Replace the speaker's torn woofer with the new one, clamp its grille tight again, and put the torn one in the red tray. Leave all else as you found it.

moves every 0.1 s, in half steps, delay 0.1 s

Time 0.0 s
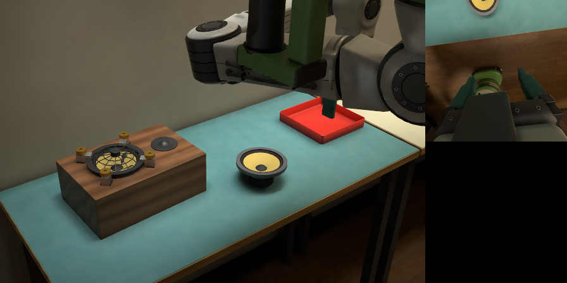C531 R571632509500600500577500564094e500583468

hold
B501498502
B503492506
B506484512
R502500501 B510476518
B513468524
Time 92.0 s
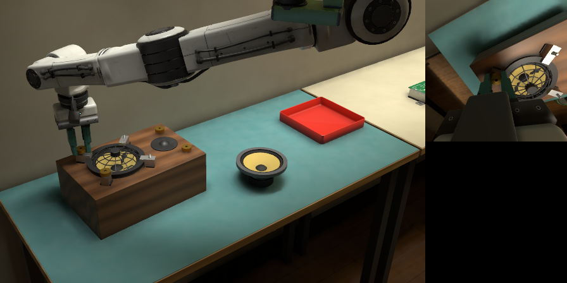C531 R417673530500600500580500560023e477589480

R500500500500380500500e500498500
R500500500500380500500
R500500500500380500500
R500500500500378500500e500498500
R500500500500378500500
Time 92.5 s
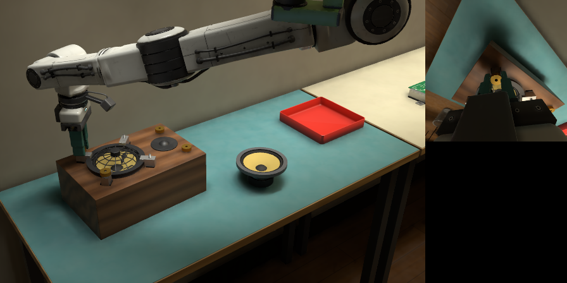C531 R417673530500600500482500598023e477589480

R500500500500380500500
R500500500500380500500e502500501
R500500500500378500500
R500500500500378500500
R500500500500380500500e500498500
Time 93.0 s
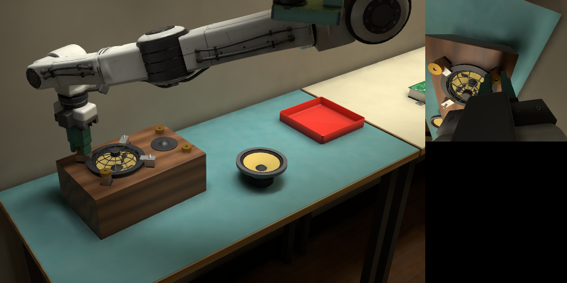C531 R417673530500600500404500528023e477590480

R500500500500380500500
R500500500500386500510
R500500500500424500509
R500500500500466500500
hold
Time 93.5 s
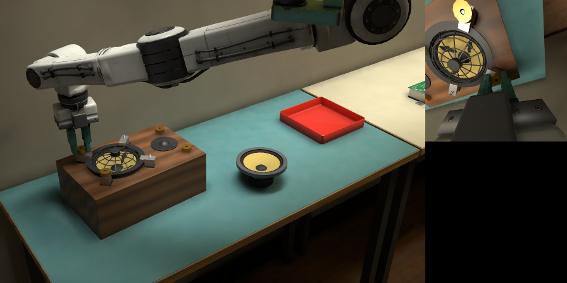C531 R417673530500600500412500452026e477590480

hold
hold
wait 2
R501498498500548500500e498492499
R501498498500596500500
R500500500500616500500
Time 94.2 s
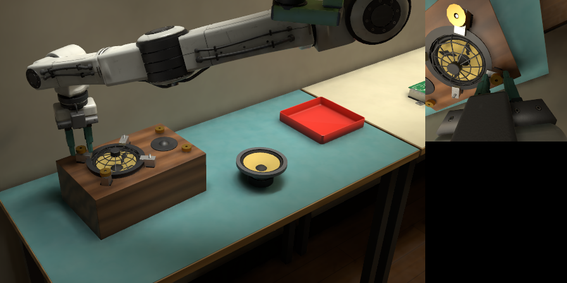C531 R417673530500600500401500483032e477589480

R502502501500618500500
R500498500500618500500e500498500
R501498498500618500500
R500498500500618500500
R500500500500618500500e500500500
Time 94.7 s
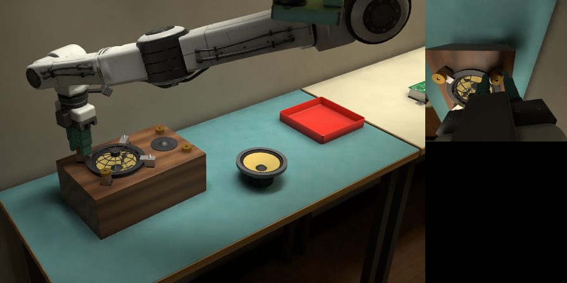C531 R417673530500600500439500579032e477590480

R500500500500618500500
R502500501500618500500e500498500
R502500501500618500500
R500498500500618500500
R500498500500618500500e500498500
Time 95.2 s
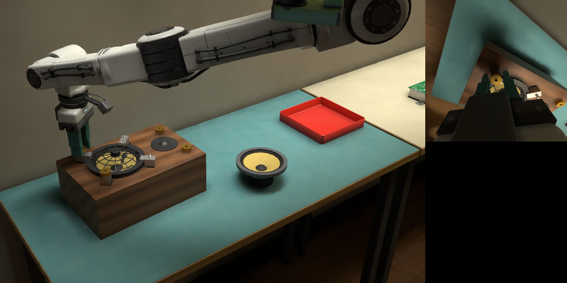C531 R417673530500600500541500591032e477590480

R500500500500618500500
R500498500500618500500
R500500500500618500500e500496500
R501500498500618500500
R500498500500612500484
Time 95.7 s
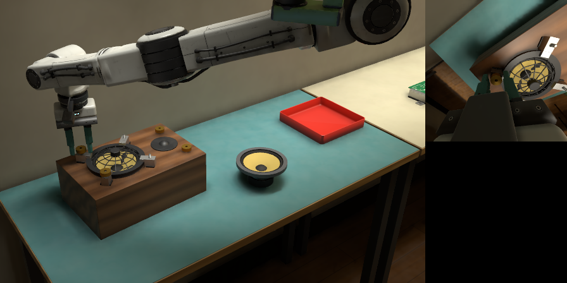C531 R417673530500600500600500506032e477589480

R500498500500574500500
R500500500502534501500
hold
R500500500500494500500
R502498501498454499500
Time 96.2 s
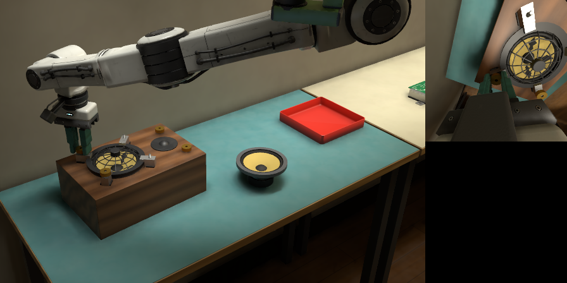C531 R417674530500600500596500473023e477590480

R502498501500414500500e497492500
R500498500500396500500
R500498500500392500490
R500498500500390500500
R500498500500390500500
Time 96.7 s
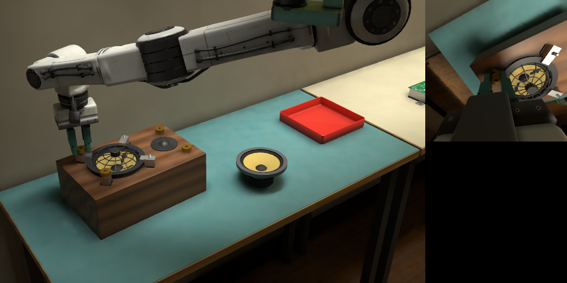C531 R417674530500600500581500559023e477590480

R500498500500390500500e499496502
R500498500500390500500
R500498500500390500500
R500498500500390500500
R500498500500390500500e499496502
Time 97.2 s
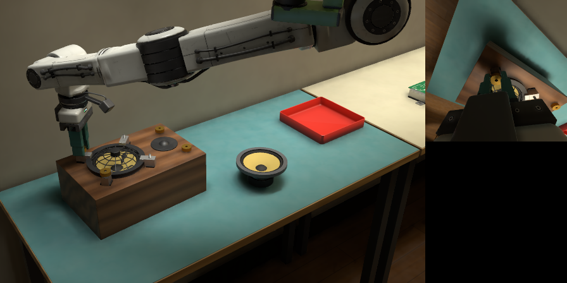C531 R417673530500600500493500600023e477590480

R500498500501390498500
R500498500500392500500
R500498500500390500500e500498500
R500498500500390500500
R500498500500390500500
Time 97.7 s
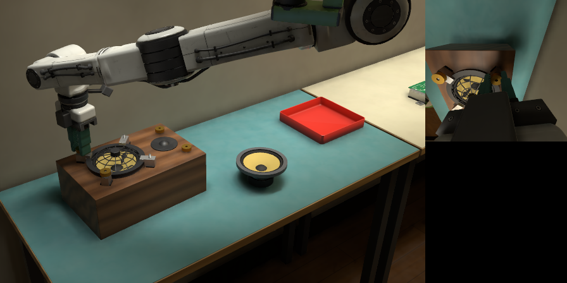C531 R417673530500600500412500548023e477589480

R500498500500390500500e501498498
R500498500500390500500
R500498500500390500500
R501498498500398500500e500496497
R501496498500432500500
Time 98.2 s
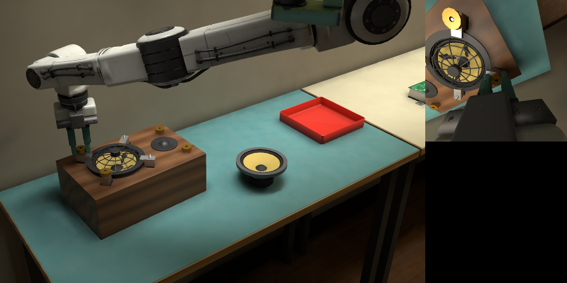C531 R417673530500600500412500453023e477589480

R500494500500468500500
hold
R502496501
hold
hold
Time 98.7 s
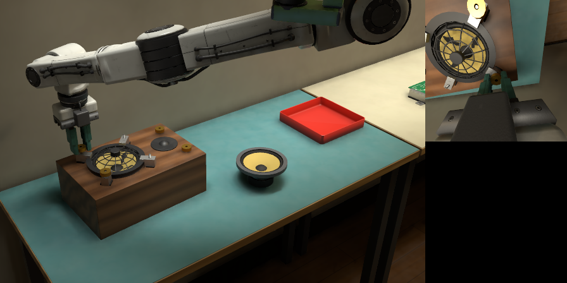C531 R417672530500600500419500441023e477588480

R500488500
R502474501500508500500
R510468507500546500500
R523470517500588500500e496478485
R541478532500608500500e497480488
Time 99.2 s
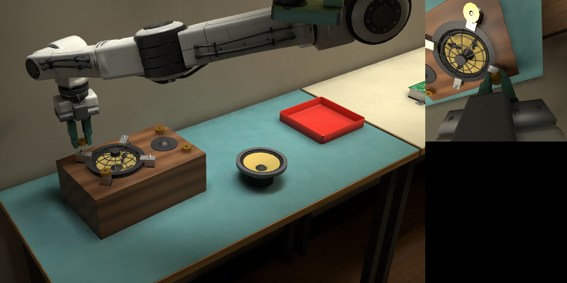C531 R419667532500600500405500470023e476585477

R555486543500612500500e497486490
R567494551500614500500e498492496
R570496556500614500500e498492506
R572498557498614499500e499494514
R572500557498612499500e499498522
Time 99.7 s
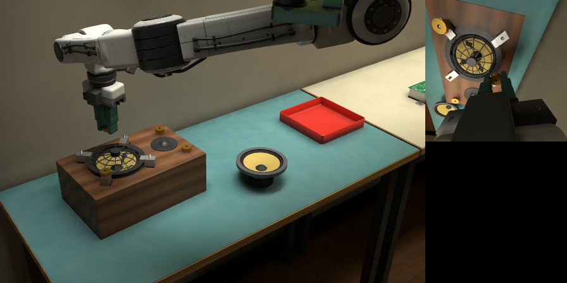C531 R436665546499600500427500568023e476582477

R572506557501612498500e500502524
R569514555501612498500e502506528
R554532542500614500500e503516530
R536546529500614500500e506524526
R519548514500612500500e506526519
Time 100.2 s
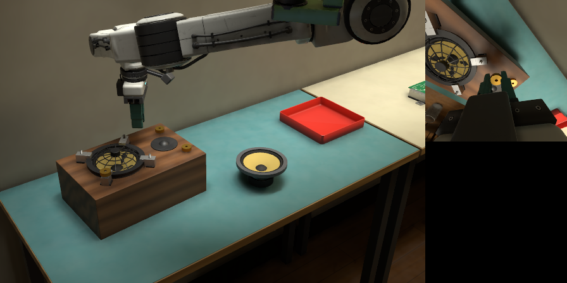C531 R451672558500600500522500598023e476585484

R508540506500604500500e506522512
R502530501500566500500e505518506
R500524500500526500510e504514505
R500514500
hold
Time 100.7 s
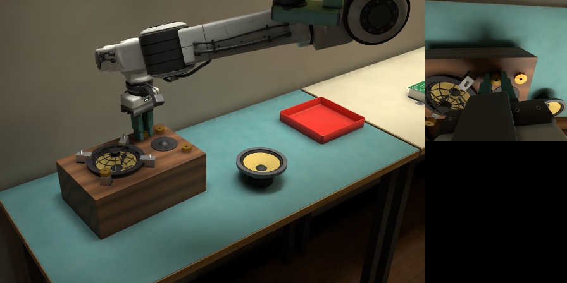C531 R452680559500600500566500575023e477590487

R500500500
hold
hold
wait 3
R500482500
R500464500500508500500
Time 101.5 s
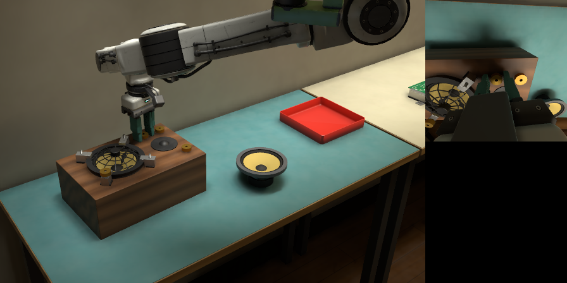C531 R452679559500600500566500575033e477589486

R499454494502546501500
R496452485500588500500e493470480
R488456462500608500500e492464464
R482466440500612500500e495470442
R476484418500612500500e500484428
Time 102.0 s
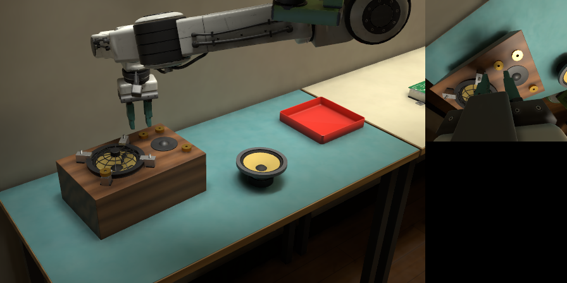C531 R450667551500600500599500511033e476581477

R472496410500610500500e504492426
R471506407500608500500e509496427
R471508407500608500500e512498429
R473506408500606500500e514498433
R472506410500604500500e515500439
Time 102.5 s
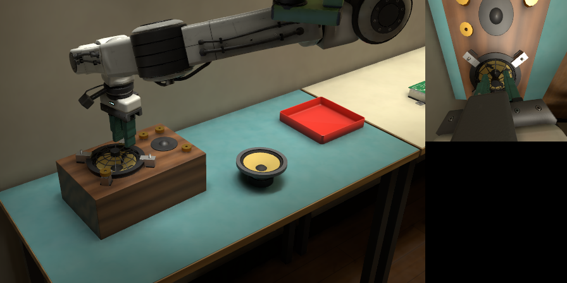C531 R443668527500600500563500423033e478580458

R474504417500606500500e516498445
R477504423500606500500e515498452
R480504436500608500500e514500461
R485502449499612502500e512502469
R491502469500590500500e509502481
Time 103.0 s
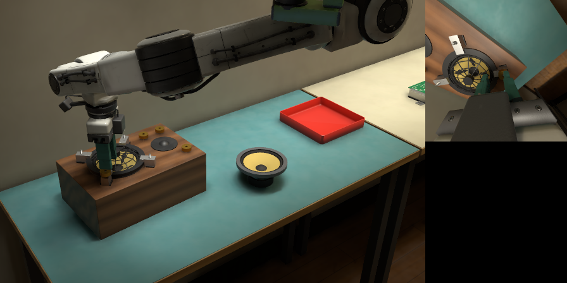C531 R437669508500600500470500405033e482580446

R495500486500544500500e503498492
R498502496500512500500
hold
R502498501
hold
hold
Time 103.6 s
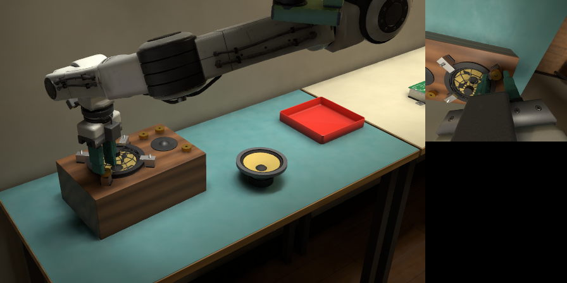C531 R436670506500600500452500412033e483580445

R502498501
hold
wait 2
R500504500
R500512500
R500520500
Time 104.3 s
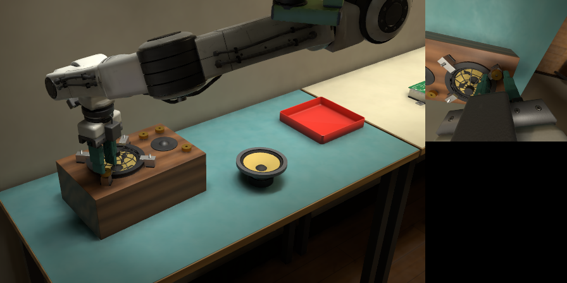C531 R436670506500600500452500412033e483581445

R503522500500500500480
R501516498
R500508500
hold
hold
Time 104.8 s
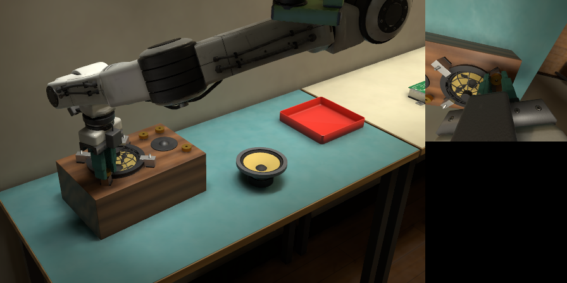C531 R436674506500600500452500412024e483583446

hold
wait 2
R500500500500452500500e499500502
R502500501500402500500
R500500500500380500500e500502500
R500500500500380500500
